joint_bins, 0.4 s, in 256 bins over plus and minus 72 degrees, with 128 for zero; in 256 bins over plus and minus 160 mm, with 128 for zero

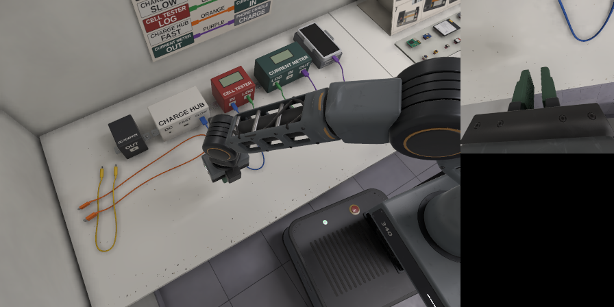R joints 37 47 86 -1 48 48, 476 -317 103, -2 0 -100, -100 -9 2, 15. Torso joints 519. Base. Camera 563 -61 793, -15 -40 -90, -93 37 -1

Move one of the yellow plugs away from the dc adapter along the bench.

115 136 112 128 135 141 40 128 128 128 128
